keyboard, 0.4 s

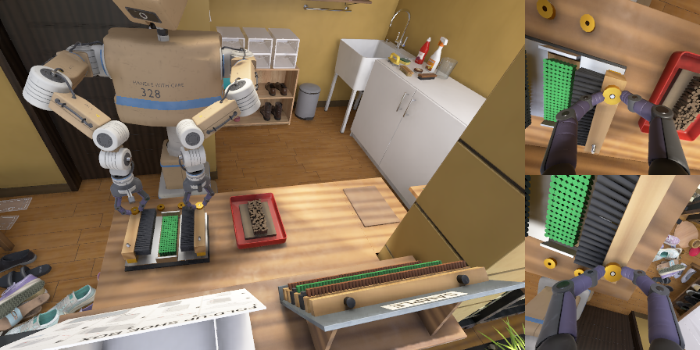R -389 773 618, 0 100 0, -86 0 -51, 21, tips 0 -18 145, 0 20 146. L -169 773 658, 0 100 1, 87 -1 48, 21, tips 0 19 145, 0 -19 146. Base. Camera 1689, 6 68 73, 100 -8 0

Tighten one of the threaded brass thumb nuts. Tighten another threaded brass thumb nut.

R> e45 x15 L> s1 e44 x15 thumb 0 -1 0
